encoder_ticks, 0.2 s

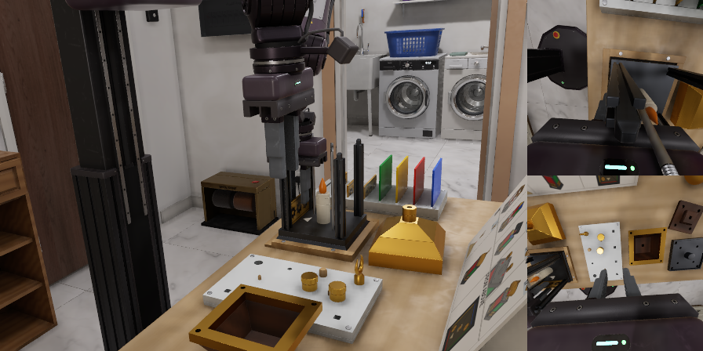R joints 88 48 -111 91 -67 -2 -46, 492 -265 206, 0 0 -100, 0 -100 0, 28. L joints 69 8 -121 80 -53 -15 73, 378 19 51, 0 0 -100, 100 0 0, 18. Torso joints 944. Base. Camera 758 -798 376, -47 83 -29, 88 47 -6
3050,2591,779,3086,1288,2024,1520,28,2838,2141,671,2958,1439,1882,2877,18,944,0,0,2048

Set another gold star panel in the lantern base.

3050,2591,779,3087,1288,2024,1520,28,2838,2141,671,2958,1439,1882,2877,18,944,0,0,2048
